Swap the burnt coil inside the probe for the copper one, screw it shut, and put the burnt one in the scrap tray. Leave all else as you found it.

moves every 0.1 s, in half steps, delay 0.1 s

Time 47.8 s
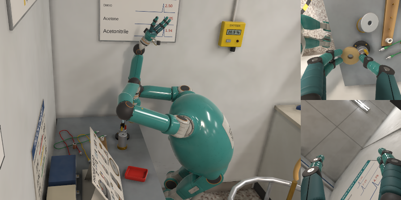C525 R520584696552416486549516586126t500425646i512574647m488574647e490707719 L489732660500600500400500506038t500528645i512472646m488473647e480679586

L533586483498608499500
L523588488498608499500
L514582493498608499500
L505572497498600499500e486550507
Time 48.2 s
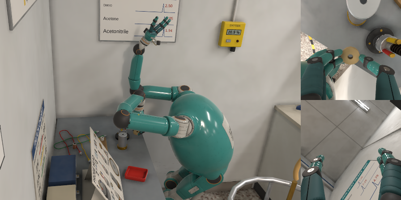C525 R520584696552416486549516586126t500425646i512574647m488574647e490707719 L496750656501600499436501577038t500528645i512472646m488473647e476691584

L503556500500562500500
L500540500
L500526500500502500500
L500518500
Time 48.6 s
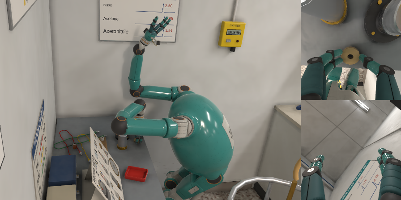C525 R520584696552416486549516586126t500425646i512574647m488574647e490707719 L497763655500600498479502598038t500528645i512472646m488473647e474701585

hold
hold
hold
L498504499500502500500t500492499i500507499m500507499
Lt500497500i500502500m500502500
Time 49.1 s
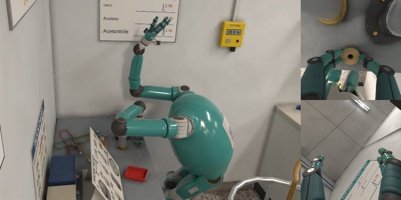C525 R520584696552416486549516586126t500425646i512574647m488574647e490707719 L497764655500600499479501598038t500528645i512472646m488473646e474701585

L500502500t500501500i500499500m500499500
L500498500t500502500i500498500m500498500
L500484500t500503500i500497500m500497500
L500464500t500504500i500496500m500496500
